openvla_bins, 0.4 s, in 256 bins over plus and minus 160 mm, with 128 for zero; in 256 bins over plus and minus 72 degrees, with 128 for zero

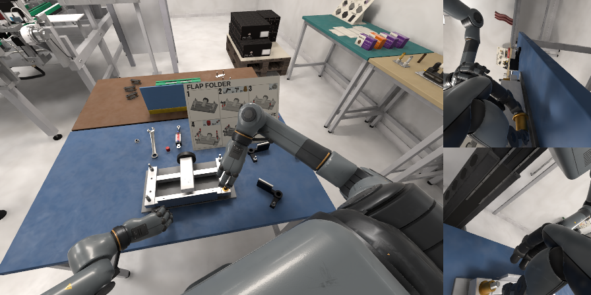R 22 104 596, -25 63 73, -35 65 -68, 31, tips 17 23 124, 26 70 125, 6 71 125, -13 40 66. L -199 232 608, 10 -13 99, -96 23 13, 5, tips 17 -32 123, 25 -62 124, 6 -44 68, -13 -41 60. Base. Head -27 50. Camera 657, 0 -64 -77

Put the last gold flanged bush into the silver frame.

128 128 128 128 128 128 83 128 128 128 128 128 128 128 128 128 128 128 128 116 129 126 127 128 128 0 127 128 129 128 128 128 128 128 128 128 128 128 128 128 128 128 128
